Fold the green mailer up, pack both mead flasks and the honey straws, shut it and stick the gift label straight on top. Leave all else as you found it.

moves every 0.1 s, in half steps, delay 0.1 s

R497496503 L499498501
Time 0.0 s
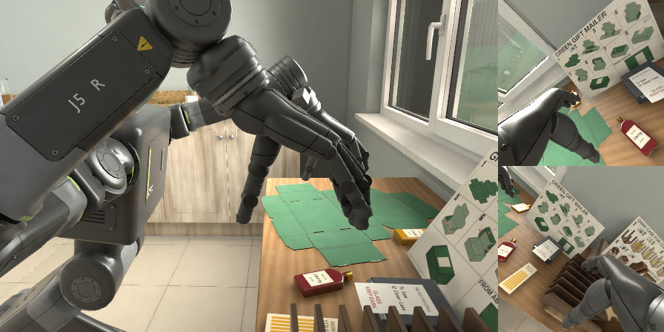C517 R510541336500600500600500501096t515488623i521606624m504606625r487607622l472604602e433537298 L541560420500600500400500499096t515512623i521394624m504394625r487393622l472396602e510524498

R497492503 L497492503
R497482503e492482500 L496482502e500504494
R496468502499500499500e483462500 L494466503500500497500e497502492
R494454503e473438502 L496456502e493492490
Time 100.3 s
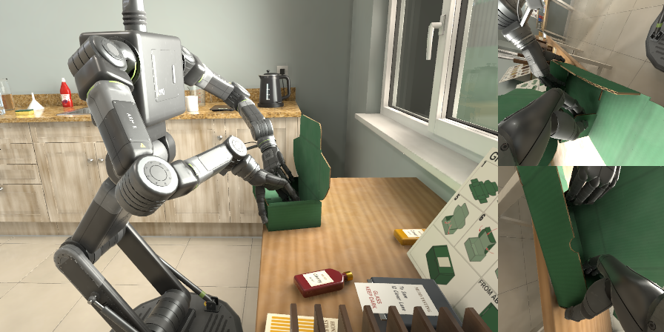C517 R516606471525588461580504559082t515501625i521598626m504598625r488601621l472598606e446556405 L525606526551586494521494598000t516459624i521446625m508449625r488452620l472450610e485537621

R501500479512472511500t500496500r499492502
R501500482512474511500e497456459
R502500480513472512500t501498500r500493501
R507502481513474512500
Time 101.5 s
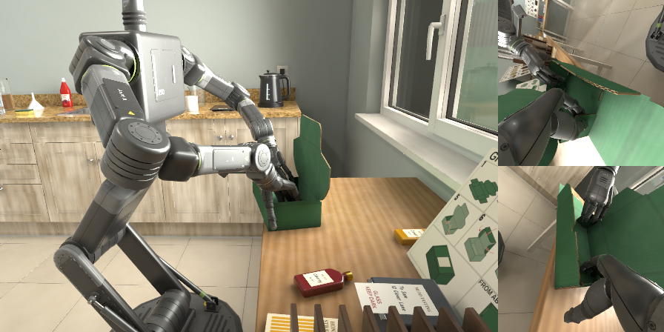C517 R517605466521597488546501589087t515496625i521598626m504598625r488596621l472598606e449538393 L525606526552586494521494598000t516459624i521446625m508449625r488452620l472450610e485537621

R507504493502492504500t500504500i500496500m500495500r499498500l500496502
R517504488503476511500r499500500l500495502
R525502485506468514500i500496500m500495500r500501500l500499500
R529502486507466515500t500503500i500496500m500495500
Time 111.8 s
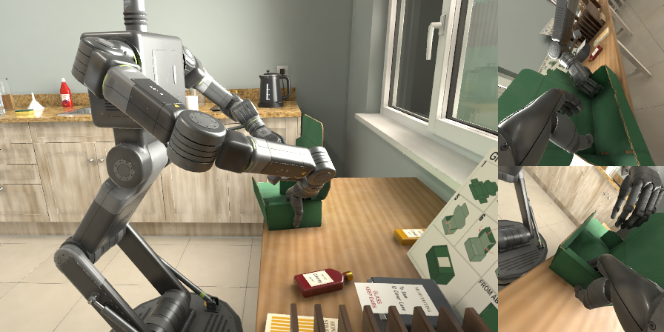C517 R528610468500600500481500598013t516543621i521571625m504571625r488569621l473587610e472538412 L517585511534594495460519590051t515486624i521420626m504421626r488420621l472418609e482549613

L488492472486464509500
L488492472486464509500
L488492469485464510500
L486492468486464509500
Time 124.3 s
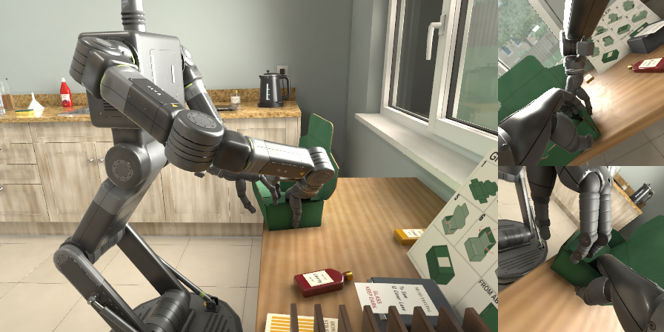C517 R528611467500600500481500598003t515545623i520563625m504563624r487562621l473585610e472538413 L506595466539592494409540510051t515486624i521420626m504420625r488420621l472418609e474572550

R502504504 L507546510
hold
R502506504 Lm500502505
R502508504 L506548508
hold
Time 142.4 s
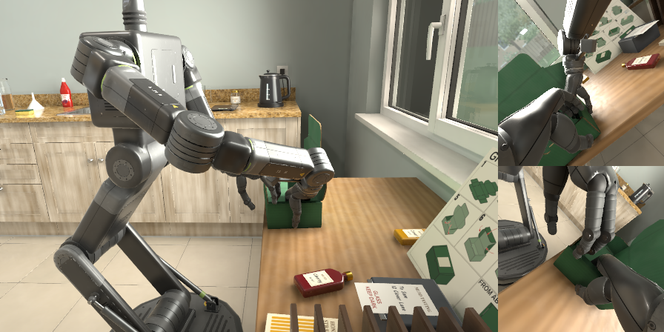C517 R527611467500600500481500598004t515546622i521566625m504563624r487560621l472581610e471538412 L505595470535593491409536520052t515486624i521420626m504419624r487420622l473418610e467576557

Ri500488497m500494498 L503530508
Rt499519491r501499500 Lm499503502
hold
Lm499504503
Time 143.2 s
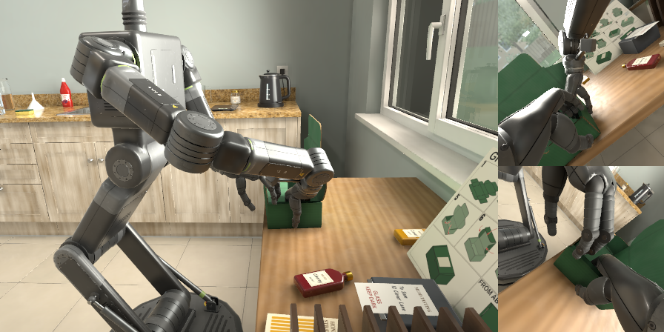C517 R527611467500600500481500598004t515546622i521566626m504563624r488560621l472581610e471538412 L505596470537592491410538520052t515486624i521420626m504419624r487420622l473418610e467577557

Lm500505503
hold
Rt499514493i500490497m501494497 L503530508m500505503
Rt498512495i501491498m501495498l500501500 L503532508
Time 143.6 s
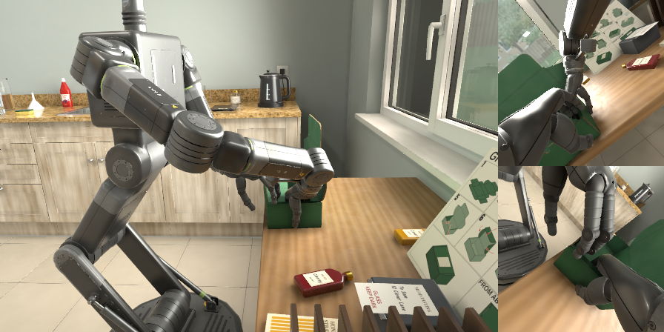C517 R527611467500600500481500598004t515546622i521566626m504563624r488561621l472581610e471538412 L505595470537592491410538520051t515486624i521420626m504419625r487420622l473418610e467577557

Rt498510496i501492498 L503534508
Rt498509496i501493498m500496498 L506536508
Rt498509496i500494498r500499500 L506538508
Rt498508496l501501500 L506540508m500505503
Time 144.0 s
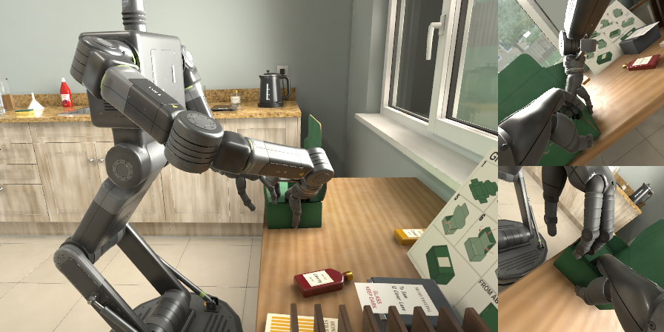C517 R527611467501600500481500598005t515544623i521566626m504563624r488560621l472582610e471538412 L505596470538592490410539520051t515486624i521420626m504420625r487420622l473418610e467577558

Rm500497499 L505542510
Rt499509497i500495499
Rt500509497l500501500 L506540508
hold
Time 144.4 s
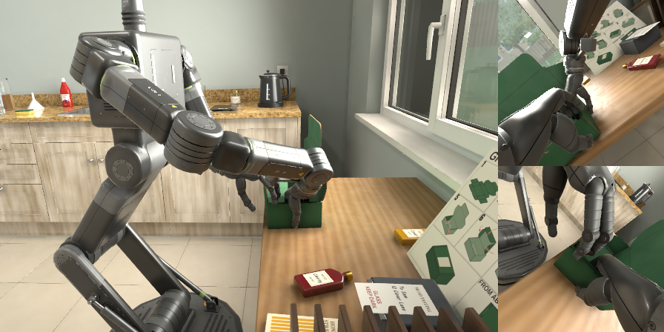C517 R527611467501600500481500598005t514544623i521566626m504563624r488560622l473583610e471538412 L505596470538592490410540520051t515486624i521420626m504420625r487420622l473418610e467577558

Rl500501500 Lm499505504
Rt500506498i500496499m500498499 L506536508t500503500i500497499m499502504r500497500l500497500
R501500501t500502500i500499500m500499500 L503520508t500509500i500492499m499495504r500491500l499492499e506498503
R501496501t500499500i500501500m500501500r500501500 L502502510t500514500i500487500m499487504r500486500l499488497e508496500
R500494500t500499500i500501500r500502500l500501500 L503480520505498513500i500489500m499484502e510496504
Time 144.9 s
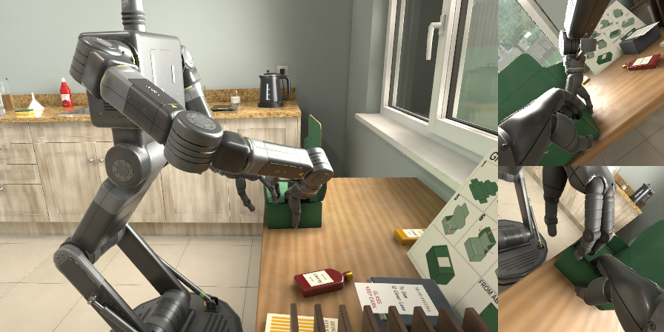C517 R527611467500600500481500598007t514543623i521567626m504563625r488560622l473584610e471538412 L505596470537592491410538520059t515491624i521415625m504418626r487414622l472412609e468576558

R497484500t500498500i500502500m500502500r500503500l500502500 L505458532503498511500m499484500
R497446500t500498500i500502500m500503500r500503500l501500501 L503440555503500511500m500495498
R497406503499502499500t500492500i500506500m500506500r500506500l501503500e499452466 L504438581502500513500m501501497
R499388513499506499500t500482500i500510499m500511500r500510500l500508498e502444466 L508450602502500513500
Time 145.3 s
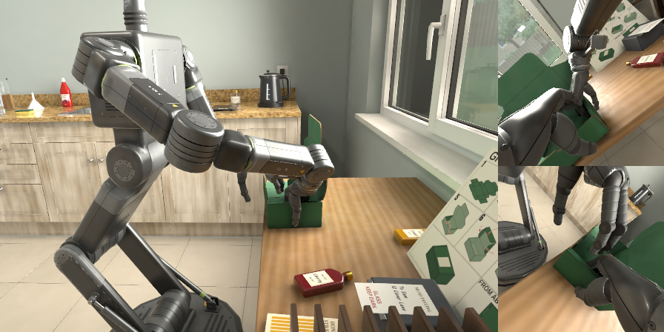C517 R527604467500600500481500598012t514541623i521569626m504566625r488564622l473586610e471533408 L506587479530595493407531520081t515500624i521406625m503403627r487406622l472405607e470576564

R498400528500510500500t501476501i500514499m500516500r500511500l499514495e505452477 L513468609503498511500m501502499
R499436557501522501500t501475501i500516500m500518501r500513500l499515493 L519486611503496511500
R498476581500532503500t501481500i500512500m500514500r500514500 L519500611502494510500e499482603
R497518585499534501500t500489500i500505500m500506500r500511500 L519506611503496508500
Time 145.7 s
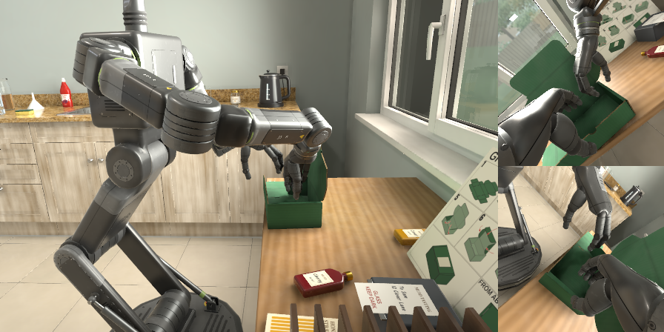C517 R527587473501600500489500599049t515519624i521583625m504582625r488575622l472597606e471527405 L508582498523597495405523520080t515500624i521406625m504405626r487406622l472405607e471575577

R496544574500530500500i500499500m501500500 L520506613503496508500
R497578544500518500500i500497500m500497500l499503499 L519506611503494508500
R496598516m500498500l499501499 L519510608502494507500e479446615
R497590500l499500500 L517528599503496506500
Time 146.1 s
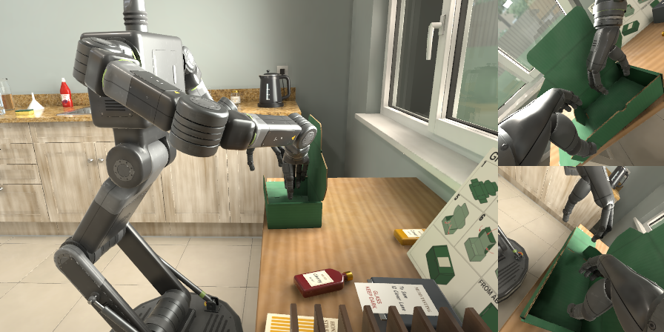C517 R526596487499600499509501600064t515508624i521587626m504587625r488586622l473601604e474531410 L511583521517599497403517517080t515500624i521406625m504406626r487406622l472405607e467568600

R499566499501500499500l500498501 L515544580502498504500
R500546497l501496502 L508536546500498503500
R499534499l501497502 L503514517
R499518499l500497502e500504506
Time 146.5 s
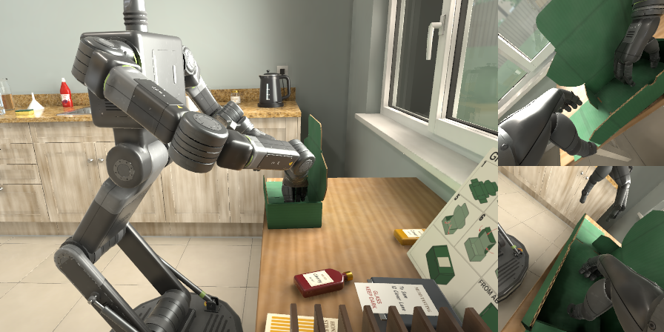C517 R526611487499600499510501600063t515508624i521586625m504586625r488586622l472600605e472539415 L514590538513599497402514515080t515500624i521406625m504406626r487406622l472405607e462558619

Rl500497501
Rl500496502 L501500499
Rm500502501l500497501
R497518494t501501500i499502500l500498501
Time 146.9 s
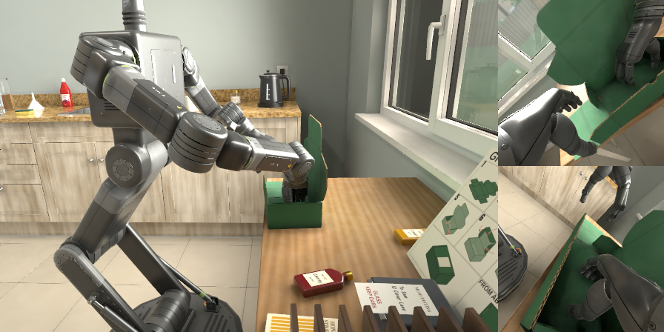C517 R526611488500600500510500600062t515507624i521585625m504585625r488586622l473593608e472539415 L513590538514599497402514515080t515500624i521406625m504406626r487406622l472405607e461557619

Rl500497501
Rm500503501l500496501
Ri499502500 L504500496
Ri499503500 L506500494
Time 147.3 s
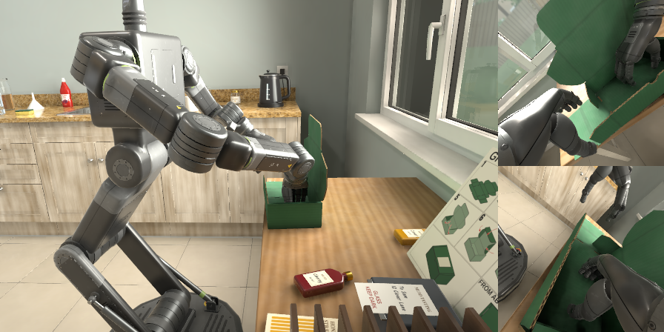C517 R526611488500600500509500600063t515507624i521585625m504585625r488586622l473590609e472539415 L513590538514599498402514515080t515500624i521406625m504406626r487406622l472405607e461557619

Rt501501501
Rm500503502
Rm500504502
hold
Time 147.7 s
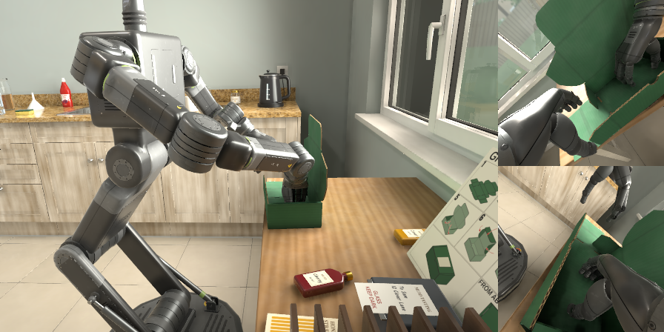C517 R526611488500600500509500600063t515508624i521586625m504585625r488586622l473589609e472539415 L514591538514599498402514515080t515500624i521406625m504406626r487406622l472405607e462558618

R494518494
R484518496499504501500
R474518498499506501500i500499500m499505502
R466518498497506503500i501498500
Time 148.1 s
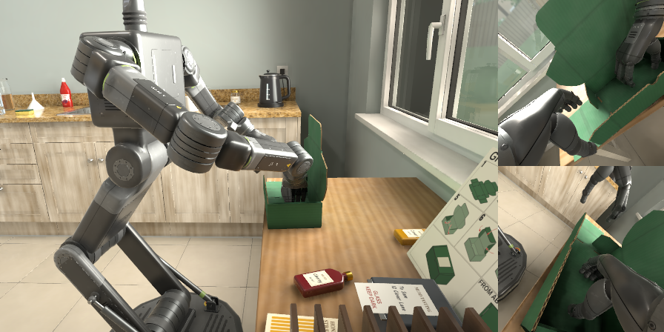C517 R526611488501600500511500599064t513508625i520588625m503585625r488586622l473589609e472539414 L514591538514599498402514515080t515500624i521406625m504406626r487406622l472405607e462558618

R460518498499506504500
R459518500499506504500m502501501
R459518500499506504500t503505500i500497500m502498500
R460520498497506506500t503510499i500495500m502495499
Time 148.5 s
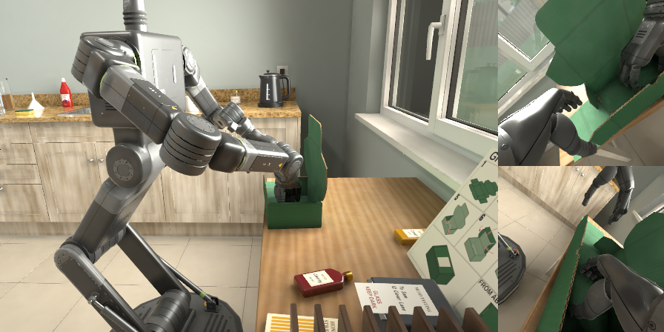C517 R521611488502600500516499599064t512508625i521586625m502588625r488586622l473589609e469539410 L514591538514599498402514515080t515500624i521406625m504406626r487406622l472405607e462558618

R465518500497504506500t505512499i500494500
R473518499499502504500i500496500
Rt504503500i501498500m500500501
Rt504499501i501499501
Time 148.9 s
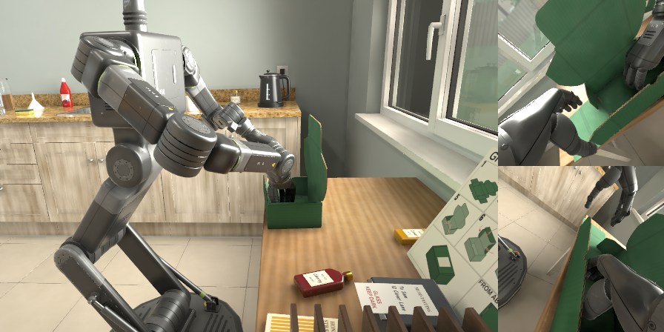C517 R517611488501600500520500598053t511515623i520583625m504583625r488586622l473589609e467539408 L514591538514599498402514515080t515500624i521406625m504406626r487406622l472405607e462558618

Rt504497501i501500501
R487518496t504496501i501501501m500502501
R480518498497500503500t504495501i501502500
R470518499497504503500e496500493
R465518500497506503500
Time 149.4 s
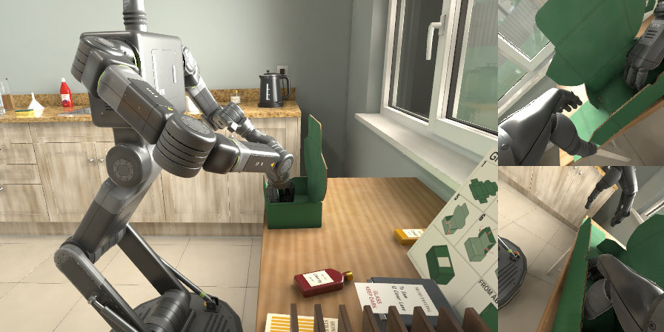C517 R516611489502600500520499598055t511513624i520583625m503584625r488586622l473589609e467539408 L514591538513599498402514515080t515500624i521406625m504406626r487406622l472405607e462558618

R462518500499506504500t504496500m501502500
R462518500499506504500
R460518501499506504500i501501500
R462518500497506503500
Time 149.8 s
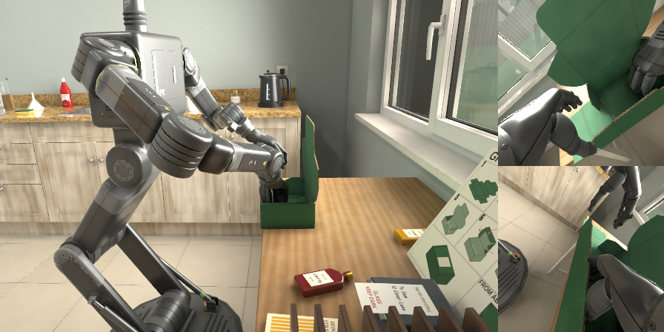C517 R511611489501600500525500597057t511512624i520584625m504584625r488586622l473589609e465538405 L514591538514599498402514515080t515500624i521406625m504406626r487406622l472405607e462558618

R462518500497506503500
R469518501
hold
R487518496
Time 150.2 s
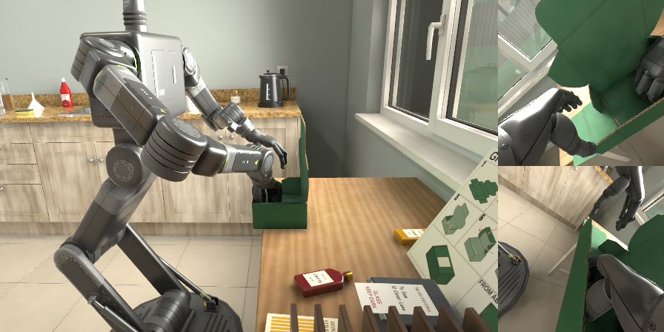C517 R506611490501600500528499596060t512510624i520584625m504585624r488586622l473589609e463539403 L514591538514599498402514515080t515500624i521406625m504406626r487406622l472405607e462558618

hold
hold
L483526503500510500500
L472550506500516500500
L487560505
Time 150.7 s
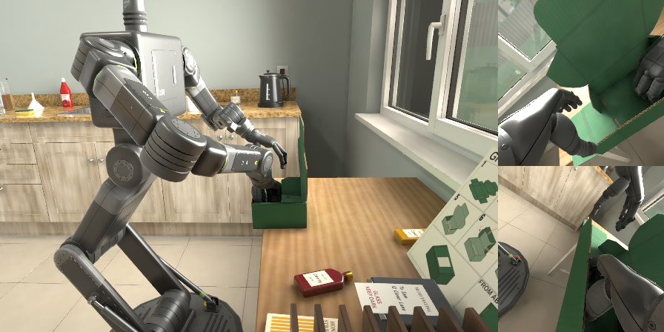C517 R506611490501600500528499596060t512510624i520585625m504585624r488586622l473589609e463539403 L513592538514599497402514517080t515500624i521406625m504406626r487406622l472405607e461557619

L518548498500500500500
L544530489500490500500e513518474
L555510480500486500500e526524461
L547500468500484500500
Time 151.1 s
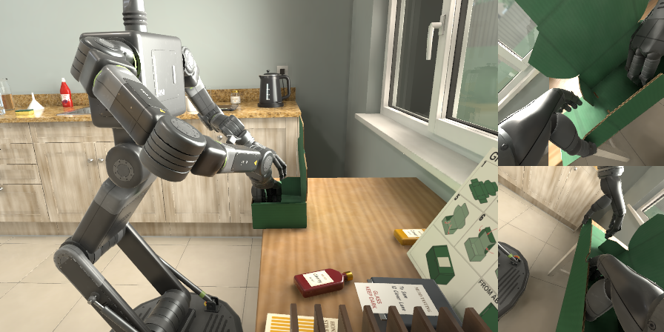C517 R506611490501600500528499596060t512510624i520585625m504585624r488586622l473589609e462539403 L516603538513599497402514517080t515501624i521406625m504406626r487406622l472405607e460560617

L534498455500486500500
L517498447
L506498445501496499500t502498501
L497498445t503499501
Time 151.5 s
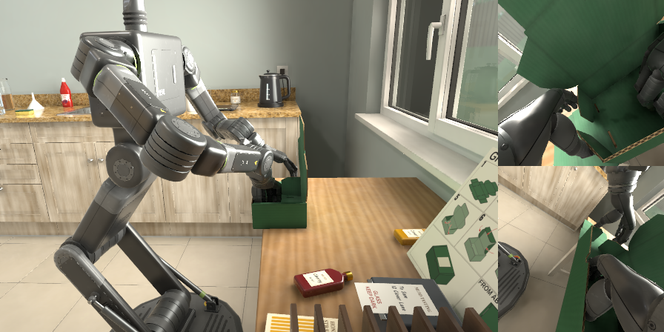C517 R506611490501600500528499596060t512510624i520584625m504585624r488586622l473589609e463539403 L523603530513599498401513510080t513501624i521406625m504406626r487406622l472405607e464565608

L493498446i501499500
L493498449
L494498453t503500500e510514460
L493498458e510512463
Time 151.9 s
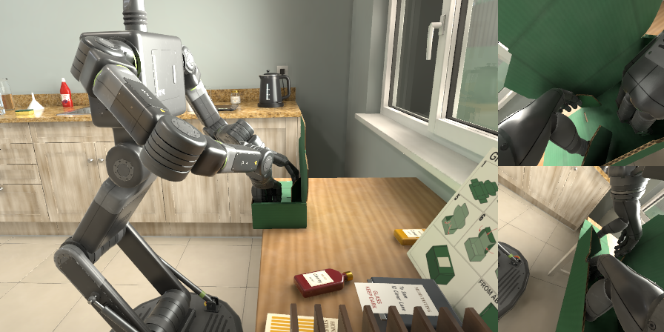C517 R506611490501600500528499596060t512510624i520584625m504585624r488586622l473589609e463539403 L522603520514599499401514509078t514500625i521407625m504406626r487406622l472405607e465570597

L495498468e506510470
L499500504m500499499e499498507
L506500547t501502499e493482548
L509500575m500498499e489470575
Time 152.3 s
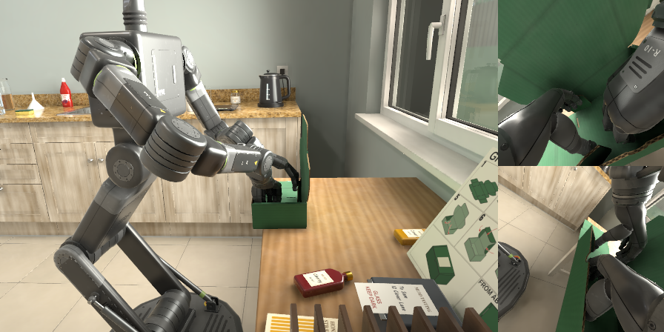C517 R506611490501600500528499596060t512510624i520585625m504585624r488586622l473589609e463539403 L521602515514599499401514509078t516499625i521406625m504407626r487406622l472405607e467572593

L508498582499504501500m500498500e487464584
L507498583e484456587
L506498575500504500500t499500500m500500501
L504500548500504500500m500501500
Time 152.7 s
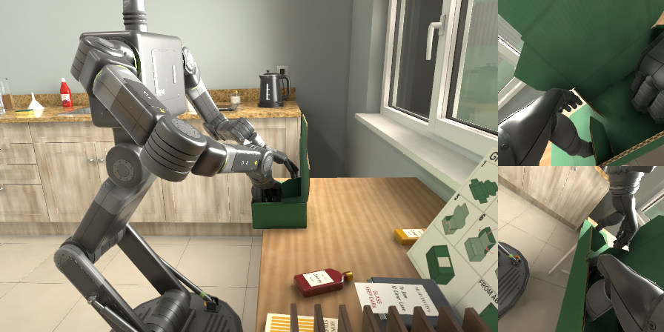C517 R506611490501600500528499596060t512510624i520585625m504585624r488586622l473589609e463539403 L523602531513599498402513511081t517501624i521406625m504405625r487406622l472405607e464565609

L502500518m500501500
Lt499500500
L501498499
hold
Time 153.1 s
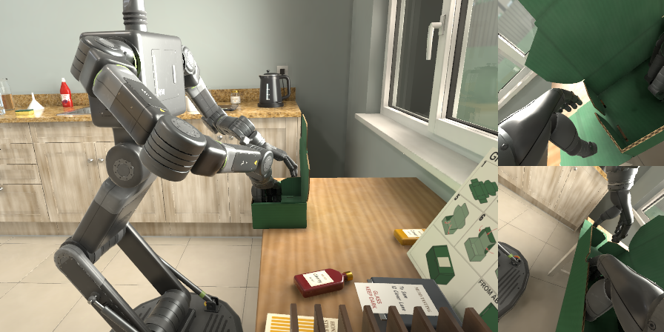C517 R506611490501600500528499596060t512510624i520585625m504585624r488586622l473589609e462539403 L523603537513599498402513513080t516501624i521406625m504406625r487406622l472405607e462560615

hold
L496494499503514503500t500492500i500506500m500506500r500505500l501512503
L489488497506530508500t500487500i500512500m500511500r500511500
L489484497506538511500t500486500i500513500m500512500r500512500l500511502
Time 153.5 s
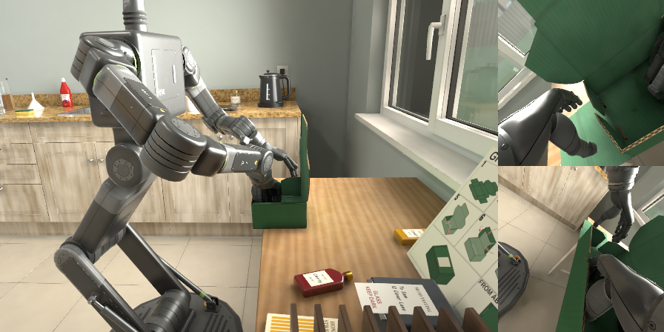C517 R506611490501600500528499596060t512510624i520585625m504585624r488586622l473589609e463539403 L522602537512599498403512519073t515497624i521409625m504409625r487408622l472411608e464558617

L489484497506538511500t500489500i500512500m500512500r500512500l500505500
L489484497506538511500t500490500i500505500m500502500r500506500
L489484497506536511500t500501500m500501500r500501500
L491484497506536511500t500499500i500502500m500501500r500502500l500502500
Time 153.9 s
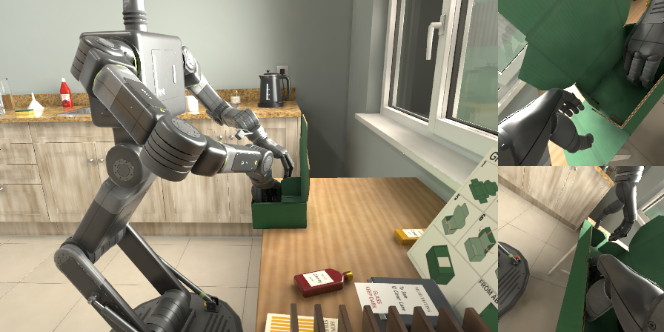C517 R506611490501600500528499596060t512510624i520585625m504585624r488586622l473589609e462539403 L520599537505600500409504542048t515484624i521422625m504421625r487421622l473419609e468552621

L491484497506538511500t501485498i499510499m500507499
L492486500505538510500t500499500i500502500m500502500
L493488504503538508500t500494500i500503500m500502500
L495492509503538508500t499508501i500495501
